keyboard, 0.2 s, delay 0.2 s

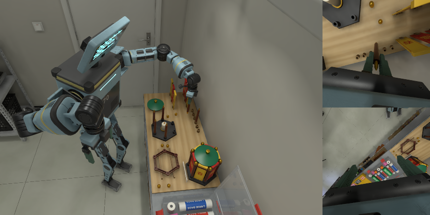R -200 681 438, 0 100 0, 39 0 92, 110. L 260 1067 1106, 1 100 0, 39 -1 92, 16. Base. Camera 1273, 3 72 70, 100 -4 0

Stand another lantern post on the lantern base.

L> a35 f4 s23 x16
